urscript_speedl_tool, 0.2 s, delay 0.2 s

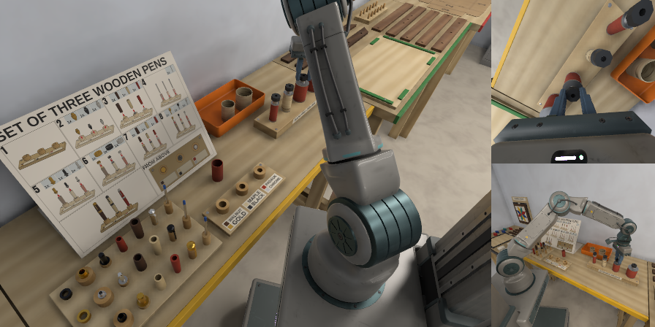R 211 517 872, 0 100 0, -100 0 -3, 25. Base. Camera 1495, 4 73 68, 100 -5 0

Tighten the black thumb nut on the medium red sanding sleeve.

speedl(in_tool([0.000, 0.001, 0.002, 0.00, 0.01, -0.07]), a=5)
rq_move(162)
set_base([0.000, 0.000, 0.00])
